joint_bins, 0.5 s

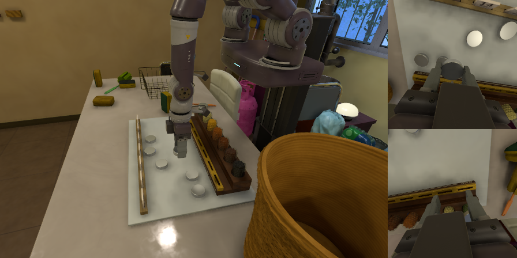R joints -24 33 45 103 0 -1 24, 318 -75 141, 0 0 -100, 0 -100 0, 59. L joints 7 53 19 105 -1 2 -6, 401 230 122, 1 0 -100, 0 -100 0, 47. Torso joints 981. Base. Camera 512 809 582, -22 -81 -54, -97 24 3

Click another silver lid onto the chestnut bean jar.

129 185 87 50 129 190 126 160 108 94 171 194 133 52 142 102 128 128 128 128
